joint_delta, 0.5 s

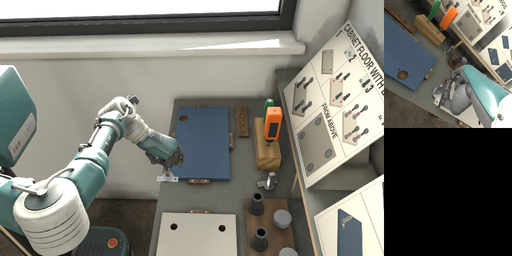R joints 98 23 -102 117 55 -86 93, 492 32 149, 0 -10 -100, 100 4 0, 5, tips 18 32 107, 19 60 109, 6 45 63, -10 42 56, -22 41 51. Torso joints 687. Base. Camera 659 -519 851, -11 71 -70, 99 9 -6

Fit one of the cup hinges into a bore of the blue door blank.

R500492501494502497500495t500506497i501491495m500500501r500500500l500500500 B510538500
